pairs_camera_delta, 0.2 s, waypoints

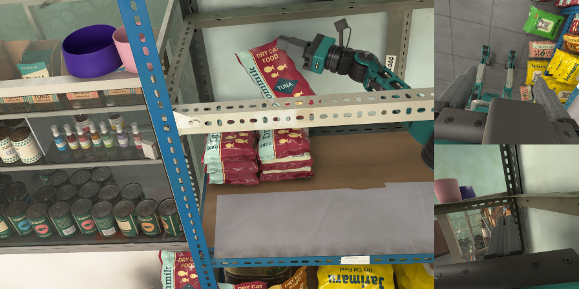R 166 -259 1272, -90 -34 27, 44 -65 62, 2. L 109 374 728, 14 73 67, 7 -68 73, 94. Camera 1105, -14 -73 -67

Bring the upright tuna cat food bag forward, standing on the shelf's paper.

R: position x=-1 y=-1 z=-3 rotation rx=+0.1 ry=+0.1 rz=+0.2 grip=-2 | L: position x=+0 y=+0 z=-1 rotation rx=+0.1 ry=+0.0 rz=+0.0
